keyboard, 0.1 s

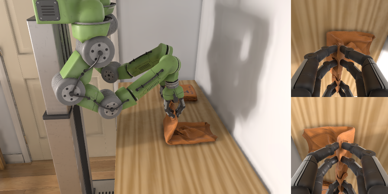R 140 603 990, 15 99 7, -98 16 -8, 2, tips 19 -7 147, 18 11 146, -18 8 147, -18 -9 148. L 130 601 1118, 17 98 -5, 98 -17 9, 1, tips 18 6 146, 18 -10 146, -18 -10 146, -18 7 147. Base. Camera 1554, 0 46 89, 100 0 0

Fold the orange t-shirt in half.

R> d6 f1 x2 L> d7 f1 x1
